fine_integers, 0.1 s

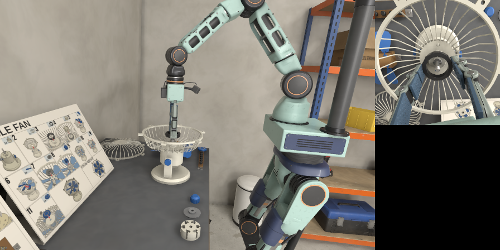R 490 89 192, -1 0 -100, -23 97 0, 57. Base. Camera 369 941 449, 7 -96 -26, -99 -10 7
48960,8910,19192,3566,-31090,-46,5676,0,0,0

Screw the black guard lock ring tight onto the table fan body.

48948,8971,17280,3553,-31122,-60,4703,-6,8,0
